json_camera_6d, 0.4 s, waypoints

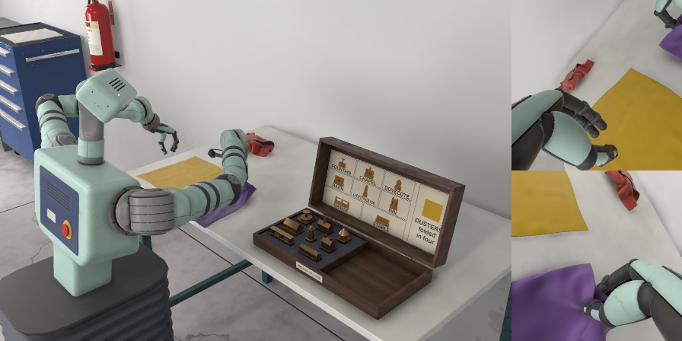R -56 53 1989, -5 97 25, 39 -21 90, 0, tips 14 39 103, 18 48 106, 3 44 104. L -310 -73 2047, 3 90 43, -76 30 -58, 20, tips 13 -23 104, 18 -55 105, 3 -56 105. Base. Camera 953, -3 -90 -43
{"right": {"position": [-0.056, 0.053, 1.989], "rotation": [-0.920, -0.144, 0.365, 0.389, -0.212, 0.897], "gripper": 0.000, "thumb": [0.014, 0.039, 0.103], "index": [0.018, 0.048, 0.106], "middle": [0.003, 0.044, 0.104]}, "left": {"position": [-0.310, -0.073, 2.047], "rotation": [0.655, 0.311, -0.689, -0.755, 0.302, -0.582], "gripper": 0.020, "thumb": [0.013, -0.023, 0.104], "index": [0.018, -0.055, 0.105], "middle": [0.003, -0.056, 0.105]}, "base": [0.000, 0.000, 0.000]}

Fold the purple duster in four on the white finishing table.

{"right": {"position": [-0.056, 0.053, 1.989], "rotation": [-0.920, -0.144, 0.365, 0.389, -0.212, 0.897], "gripper": 0.003, "thumb": [0.012, 0.031, 0.104], "index": [0.018, 0.048, 0.105], "middle": [0.003, 0.048, 0.105]}, "left": {"position": [-0.310, -0.073, 2.047], "rotation": [0.655, 0.311, -0.689, -0.755, 0.302, -0.582], "gripper": 0.020, "thumb": [0.013, -0.023, 0.104], "index": [0.018, -0.056, 0.105], "middle": [0.003, -0.056, 0.105]}, "base": [0.000, 0.000, 0.000]}
